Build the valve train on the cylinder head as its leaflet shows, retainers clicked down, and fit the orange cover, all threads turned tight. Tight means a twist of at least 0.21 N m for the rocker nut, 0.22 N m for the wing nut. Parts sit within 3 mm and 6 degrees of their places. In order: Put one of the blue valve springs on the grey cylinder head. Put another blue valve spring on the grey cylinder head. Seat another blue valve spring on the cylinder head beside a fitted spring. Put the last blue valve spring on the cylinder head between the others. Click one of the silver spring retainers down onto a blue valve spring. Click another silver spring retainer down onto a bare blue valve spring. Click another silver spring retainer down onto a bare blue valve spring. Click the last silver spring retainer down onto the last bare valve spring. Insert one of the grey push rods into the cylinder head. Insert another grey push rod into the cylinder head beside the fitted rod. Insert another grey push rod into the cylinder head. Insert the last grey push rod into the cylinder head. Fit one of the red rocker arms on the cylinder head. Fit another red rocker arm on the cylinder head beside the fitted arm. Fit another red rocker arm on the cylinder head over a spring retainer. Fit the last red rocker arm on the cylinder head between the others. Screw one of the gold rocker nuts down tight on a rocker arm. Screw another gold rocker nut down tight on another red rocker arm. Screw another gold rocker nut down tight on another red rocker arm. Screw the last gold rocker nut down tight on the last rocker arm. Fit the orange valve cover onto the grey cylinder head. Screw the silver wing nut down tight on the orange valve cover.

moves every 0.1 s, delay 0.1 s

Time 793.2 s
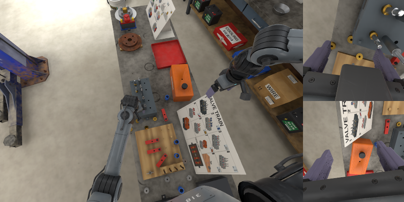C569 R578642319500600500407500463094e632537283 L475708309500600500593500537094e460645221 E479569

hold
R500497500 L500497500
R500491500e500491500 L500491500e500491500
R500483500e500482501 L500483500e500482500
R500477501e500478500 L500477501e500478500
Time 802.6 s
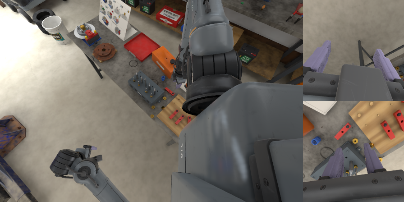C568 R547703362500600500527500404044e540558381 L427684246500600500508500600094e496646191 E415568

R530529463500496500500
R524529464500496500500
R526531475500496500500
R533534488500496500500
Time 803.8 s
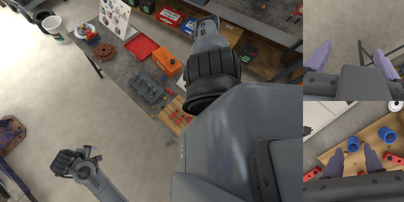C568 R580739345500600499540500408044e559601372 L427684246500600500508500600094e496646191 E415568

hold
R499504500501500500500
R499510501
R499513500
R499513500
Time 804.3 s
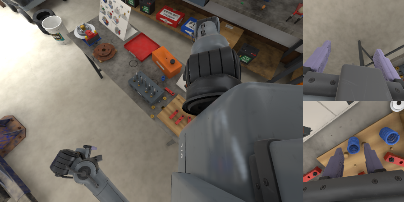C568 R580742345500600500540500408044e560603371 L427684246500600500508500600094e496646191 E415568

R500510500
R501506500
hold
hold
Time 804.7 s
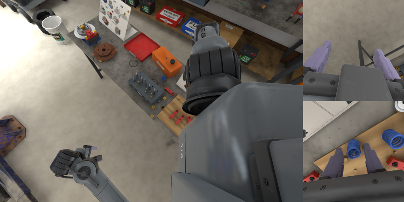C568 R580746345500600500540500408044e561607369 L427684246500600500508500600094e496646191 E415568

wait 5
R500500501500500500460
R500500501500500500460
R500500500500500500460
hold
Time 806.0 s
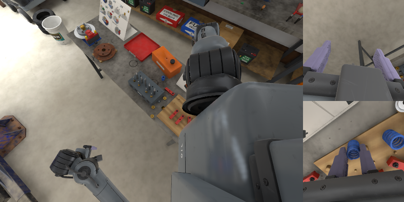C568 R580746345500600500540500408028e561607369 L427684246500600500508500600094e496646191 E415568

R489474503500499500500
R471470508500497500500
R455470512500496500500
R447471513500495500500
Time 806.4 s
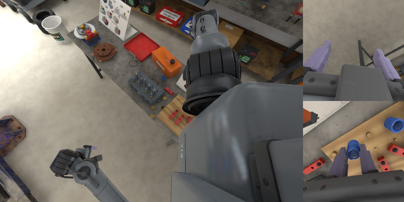C568 R571735348500600501543501410028e556598374 L427684246500600500508500600094e496646191 E415568

R446471513500494500500
R446471513499493500500
R446470514499492500500
R446470514500492500500
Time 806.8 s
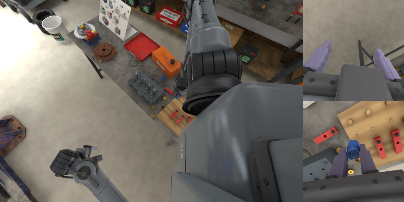C568 R547721354500600500552500414028e547582380 L427684246500600500508500600094e496646191 E415568

R446471513500492500500
R446471513500492500500
R446473514500492500500
R446482514499492499500
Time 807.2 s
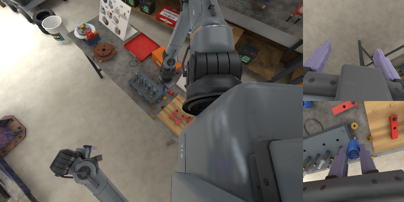C568 R522708360500600501562501421028e542569381 L427684246500600500508500600094e496646191 E415568

R446492513499493499500
R449502512500495500500
R455511511501496500500
R468519507501497500500
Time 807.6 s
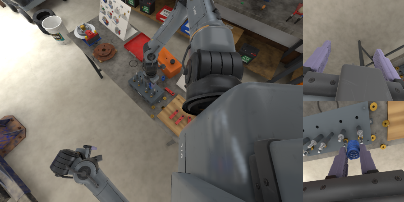C568 R499706366500600500569500428028e541573381 L427684246500600500508500600094e496646191 E415568

R481522504
R492516502500499501500
R498507501
hold
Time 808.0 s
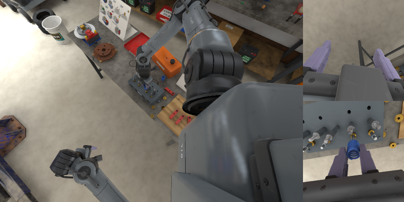C568 R492713367500600500571500430028e539586380 L427684246500600500508500600094e496646191 E415568

hold
R500501500
R501505501500500498500
R501511501501500497500
R500520499
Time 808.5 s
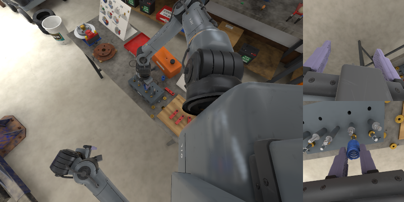C568 R492715368501600500571499430028e539588379 L427684246500600500508500600094e496646191 E415568

R501527500
R501528500
R500525500
R499518500
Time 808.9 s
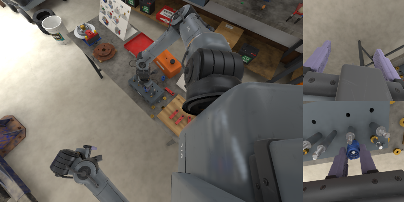C568 R492725368503600501571498430028e537598376 L427684246500600500508500600094e496646191 E415568

R500510500
hold
R500501500
hold
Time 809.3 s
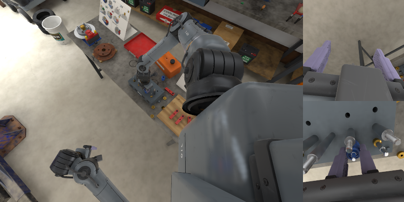C568 R492731368503600501571499430028e537602374 L427684246500600500508500600094e496646191 E415568

hold
R500500500500500500516
hold
hold
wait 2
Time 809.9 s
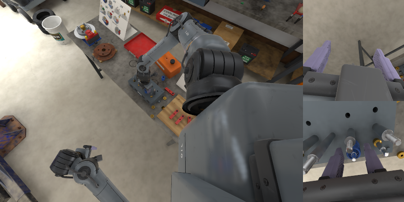C568 R492731368503600501571499430044e537602374 L427684246500600500508500600094e496646191 E415568

hold
R501490500
R505472500
R512461504500501500500
R520461506
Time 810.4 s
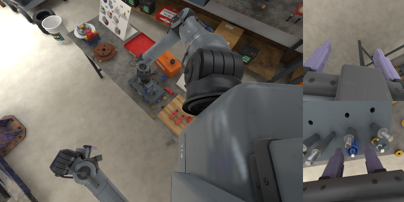C568 R493725368502600501571499430044e538597377 L427684246500600500508500600094e496646191 E415568

R530471510499502500500
R540488516499503500500
R543507523500503501500
R540524528500503501500
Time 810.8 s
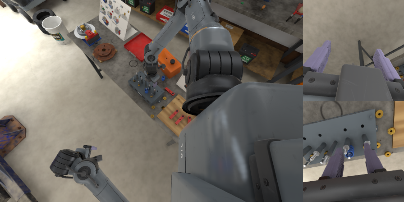C568 R506713373502600501569499427044e541578381 L427684246500600500508500600094e496646191 E415568

R535534534499503501500
R530537540499504501500
R523536544500504501500
R515534546501503501500
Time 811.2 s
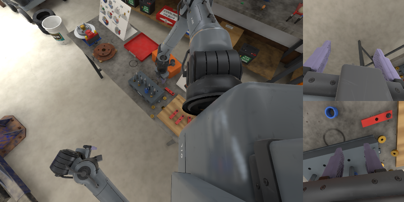C568 R522726388501600499565499424044e544585380 L427684246500600500508500600094e496646191 E415568

R510530540e498539487
R505525529500501500500e493535486
R500517517
R500508506
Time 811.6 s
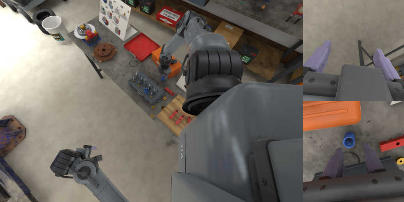C568 R527740405500600499563499422044e543602374 L427684246500600500508500600094e496646191 E415568

hold
hold
hold
R500506502501500500500
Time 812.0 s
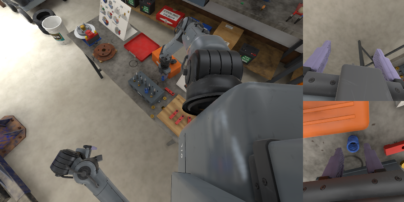C568 R527742406500600499562499422044e542605373 L427684246500600500508500600094e496646191 E415568

R500511503
R500513500
R500511500
R500508500
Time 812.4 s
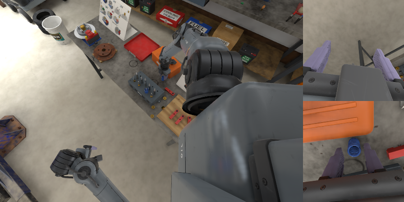C568 R527746407500600500562500422044e541610370 L427684246500600500508500600094e496646191 E415568

R500505500
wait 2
R500500500
hold
R500500500500500500460
R500500500500500500460
R500500500500500500460
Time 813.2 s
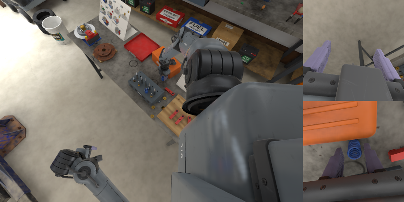C568 R527748407500600500562500422044e540614368 L427684246500600500508500600094e496646191 E415568

hold
R500500500500500500463
hold
R500498500
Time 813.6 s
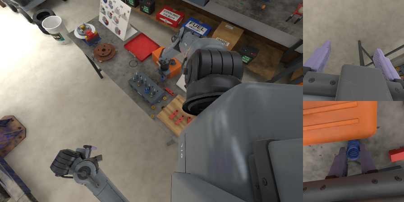C568 R527748407500600500562500422028e540614368 L427684246500600500508500600094e496646191 E415568

R497486499
R493473499
R480465497
R466464492500499500500
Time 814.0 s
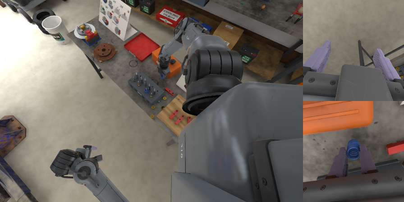C568 R525740407500600501562500422028e542606373 L427684246500600500508500600094e496646191 E415568

R458463489500498500500
R457462490499498500500
R457462491499497500500
R458462490499497500500
